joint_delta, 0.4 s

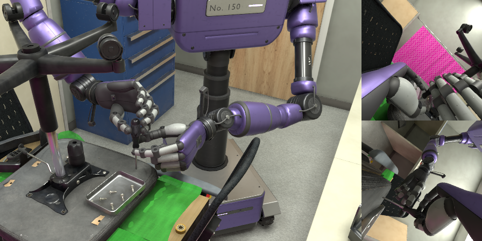R joints 7 111 -61 138 -103 -61 81, 547 -506 904, 100 -5 -2, 6 99 11, 25, tips 26 55 217, 37 105 220, 7 109 219, -22 101 213, -48 105 191. L joints 44 -5 -74 88 -6 -22 125, 558 -497 833, -21 -97 -10, -98 21 0, 26, tips 26 -45 218, 31 -118 220, 8 -77 130, -17 -70 116, -37 -68 104. Torso joints 329. Camera 1647 -705 1605, -81 26 -52, 29 96 2

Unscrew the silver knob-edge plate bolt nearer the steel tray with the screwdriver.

R502506505504508510514485t501526492i498479493m500491497l500500500 L509501492499487500523501t500500500i501499500m499500500r500500500l500500500
